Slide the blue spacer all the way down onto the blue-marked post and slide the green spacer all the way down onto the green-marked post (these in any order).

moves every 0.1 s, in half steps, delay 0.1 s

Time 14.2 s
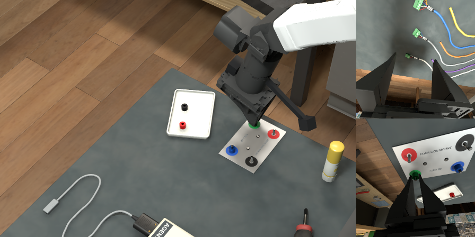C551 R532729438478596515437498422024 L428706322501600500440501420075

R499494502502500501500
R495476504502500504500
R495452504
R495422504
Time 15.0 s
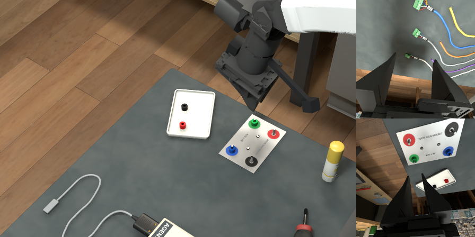C551 R532713439477596516437498422025 L428706322501600500440501420075

R502474501
hold
hold
hold
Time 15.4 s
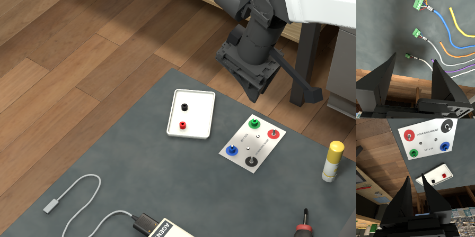C551 R532710439477596516437498423025 L428706322501600500440501420075

hold
hold
hold
hold
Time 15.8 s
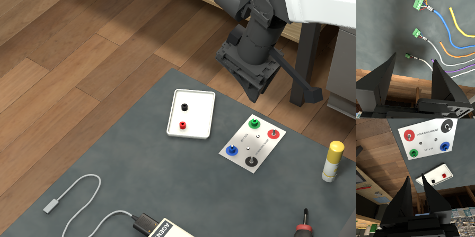C551 R532710439477596516437498423025 L428706322501600500440501420075

hold
hold
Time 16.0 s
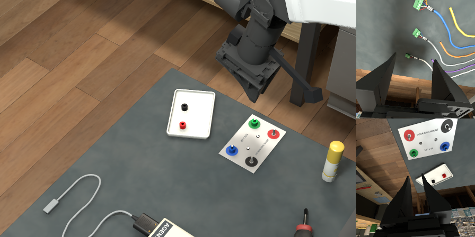C551 R532710439477596516437498423025 L428706322501600500440501420075

hold
hold
hold
hold
hold
hold
hold
hold
hold
hold
hold
hold
hold
hold
hold
hold
hold
hold
hold
hold
hold
hold
hold
hold
hold
hold
hold
hold
hold
hold
hold
hold
hold
hold
hold
hold
hold
hold
hold
hold
hold
hold
hold
hold
hold
hold
hold
hold
hold
hold
hold
hold
hold
hold
hold
hold
R499488502
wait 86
done
